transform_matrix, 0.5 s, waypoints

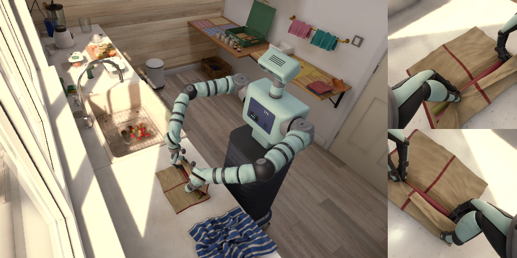R 482 -97 949, -68 21 -70, 71 -8 -70, 27, tips 12 18 105, 18 58 104, 3 56 103. L 506 57 943, -61 -28 -74, -79 9 61, 0, tips 13 -35 106, 18 -45 106, 3 -41 105. Base. Camera 966 700 2063, -41 -62 -67, -86 51 6
right matrix: 0.203 0.705 -0.679 0.482 0.974 -0.076 0.213 -0.097 0.099 -0.705 -0.702 0.949; gripper: 0.027; thumb: 0.012 0.018 0.105; index: 0.018 0.058 0.104; middle: 0.003 0.056 0.103
left matrix: 0.105 -0.787 -0.607 0.506 -0.956 0.088 -0.280 0.057 0.274 0.610 -0.743 0.943; gripper: 0.000; thumb: 0.013 -0.035 0.106; index: 0.018 -0.045 0.106; middle: 0.003 -0.041 0.105
base: 0.000 0.000 0.000

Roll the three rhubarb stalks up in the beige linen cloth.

right matrix: 0.204 0.703 -0.682 0.483 0.974 -0.075 0.214 -0.097 0.099 -0.707 -0.700 0.946; gripper: 0.038; thumb: 0.013 0.018 0.105; index: 0.017 0.067 0.106; middle: 0.003 0.071 0.107
left matrix: 0.105 -0.786 -0.609 0.506 -0.957 0.087 -0.278 0.057 0.271 0.612 -0.743 0.941; thumb: 0.014 -0.050 0.101; index: 0.017 -0.036 0.103; middle: 0.004 -0.039 0.105
